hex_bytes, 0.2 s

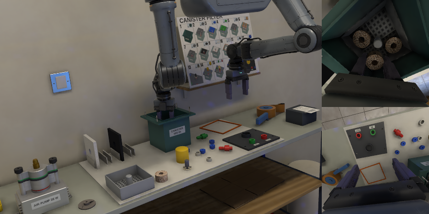R 330 413 1569, 0 100 0, -86 0 -52, 94. L -21 519 1542, 0 100 1, 97 0 -23, 47. Base. Camera 651, -3 27 96, 100 9 0

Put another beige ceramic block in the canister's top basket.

8008008008008008000007FB7FF92B80080080098E800800800
